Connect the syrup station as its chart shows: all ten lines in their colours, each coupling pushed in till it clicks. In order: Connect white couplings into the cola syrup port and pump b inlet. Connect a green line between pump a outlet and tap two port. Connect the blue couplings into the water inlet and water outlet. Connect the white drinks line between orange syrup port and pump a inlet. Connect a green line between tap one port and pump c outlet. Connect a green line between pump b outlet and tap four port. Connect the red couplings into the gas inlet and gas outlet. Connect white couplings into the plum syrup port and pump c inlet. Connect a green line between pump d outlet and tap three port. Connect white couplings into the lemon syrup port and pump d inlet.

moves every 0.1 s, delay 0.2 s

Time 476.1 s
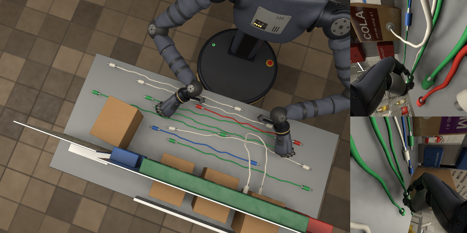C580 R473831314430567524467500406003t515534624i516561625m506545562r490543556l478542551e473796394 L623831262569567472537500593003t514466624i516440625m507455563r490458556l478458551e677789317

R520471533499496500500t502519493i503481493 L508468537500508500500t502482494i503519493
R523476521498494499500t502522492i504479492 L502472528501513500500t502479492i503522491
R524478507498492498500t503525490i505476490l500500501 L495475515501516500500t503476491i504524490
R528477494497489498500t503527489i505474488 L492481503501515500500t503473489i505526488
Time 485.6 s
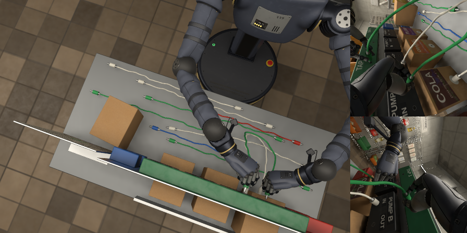C580 R555750232512565425581450470004t515533624i516561625m506545562r490543556l478542551e503766339 L582779223480575437595500470005t515466624i517439626m507454562r490457556l478458551e667761298

R498499493 L498500493500501500500
R497500494499499500500 L498500494500502500500
R497500495t501514495i502488496 L498499495t502484495
Rt500517494i502485495 Lt502481493i502518493
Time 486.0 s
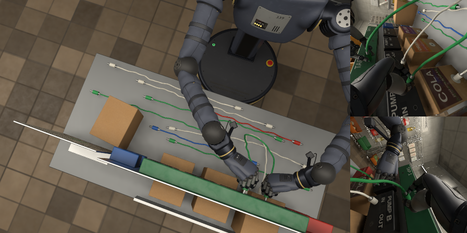C580 R555750230512565425581450470005t517533624i516560625m506545562r490543556l478542551e504764338 L581779221479575437595500469005t516466624i517439626m507454562r490457556l478458551e664761297

Rt500520493i503482494 L499501497t502479492i502521491
Rt500522492i504480492 Lt502476491i503524490
Rt500525490i504477490 Lt503473489i505526489
Rt500528488i504475488 Lt503471487i505529487
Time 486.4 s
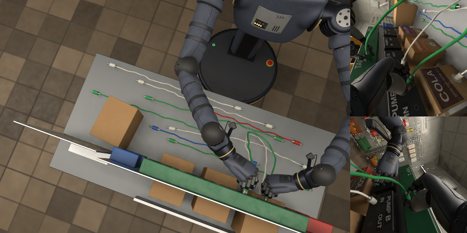C580 R555750229513565425582450471004t517533624i516560625m506545562r490543556l478542551e505764337 L581779220479575437595500468004t516466624i515440625m507454562r490457556l478458551e663760297

Ri501475488 Lt503473488i502526488
Rt501528488 Lt503471487i504528486
R500501497499499500500t504530486i504472486 L499501497500501500500t503468485i505531484
R498502494498498500500t504531485 L498502494500503500500i506532484
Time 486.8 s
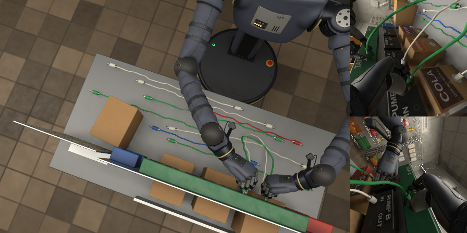C580 R554750229512565425582450470003t515534624i516560625m506545562r490543556l478542551e504764337 L581779220479575437595500468004t516466624i516440626m507454562r490457556l478458551e663760297

R496503491498497500500 L497502491500504500500
R495503490498496501500t502531486 L498502489500504500500
R494504489498496501500 L498502488499504500500
R493504488 L497502487499503500500
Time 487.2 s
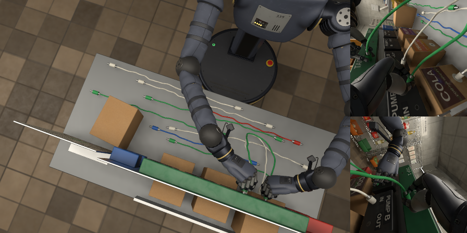C580 R554750228515564424583450474003t518534623i516559624m506545562r490543556l478542551e506764337 L580779219476575438594500465004t517466624i516440625m507454562r490457556l478458551e661760296

R494504487 L496502488
R496503487501502500500 L495502490500498500500
R498503489501503500500t498531486 L495503490500497501500
R497505490 L495504490
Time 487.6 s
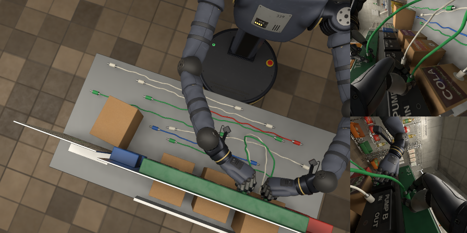C580 R553750227517562424584450478003t519534624i516559624m506545562r490543556l478542551e507762336 L580779218474575439592500460004t519466624i516440625m507454562r490457556l478458551e658760296

R497505493501503499500t500532486 L497504493499497500500e503497500
R499503499502504499500 L499502499499495500500
R500502503502505499500 L500501502500495501500
R500502502 L500501502
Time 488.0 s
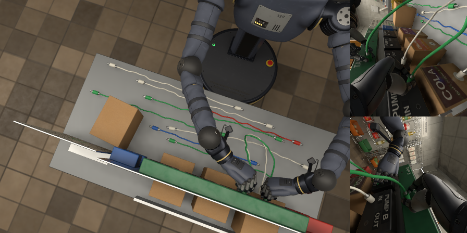C580 R553750227515564424583450474003t519533624i516559624m506545562r490543556l478542551e507762336 L580779218477574437593499464004t518466624i516441625m507454562r490457556l478458551e659759296

R500501501 L501500501500498500500
Rt503529487i505474487 L500500500
Rt502521492i503481492 Lt503473489i505526488
Rt501511497i501490497 Lt501485495i502515495
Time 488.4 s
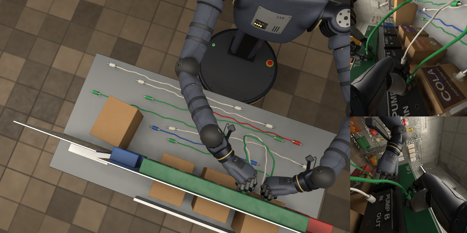C580 R553750227513564424582450471003t516534624i516559624m506545562r490543556l478542551e505763337 L580779218479574437595500468004t516466624i516440625m507454562r490457556l478458551e662759296

Rt500501500i500499500 Lt500499500i500502500
Rt500499500i500501500 Lt500501500i500499500
Rt500498500i500502500 Lt500502500i500498500
Rt500497500i500503500 Lt500503499i500497499
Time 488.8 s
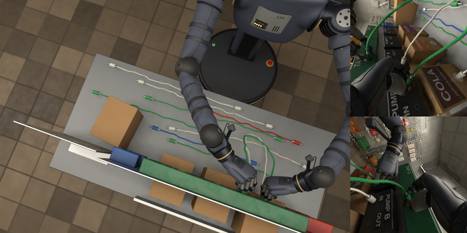C580 R553750228513564425582450471006t516532624i515561625m506545562r490543556l478542551e505763337 L580779218479574437595500468006t516468625i515439626m507454562r490457556l478458551e662759296

Rt500497500 Lt500506499i500494499m500500502r500501502l500501501
Ri500502500 Lm500500504r500502504l500502504
Rt500497500m500499505r500498503l500498504 Lt499503500m500501505r500501503l500501503
Ri500502500m500499504r500499503l500499503 Lm500502508r500501506l501501505
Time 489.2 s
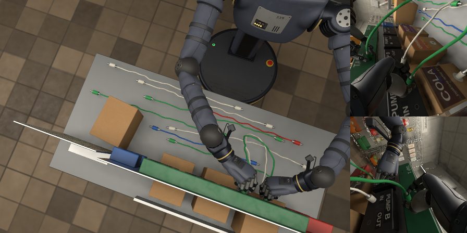C580 R553750228512565425582450471010t516529624i515564625m506545562r490543556l478542551e505763337 L580779218479574437595500468013t516472624i515434625m507454563r490458557l478459552e662759297

Rm500499507r500498506l501498506 Lm500502508
R501496506t499499500m500500504r500499503l501500503 L502496506i500501500r500500504l500500503
R501490519501500500500i499501500m500500503l500500503 L506489518r500500502l500500502
R501484531m500500502r500500502l500500502 L510482528500499500500r500500502
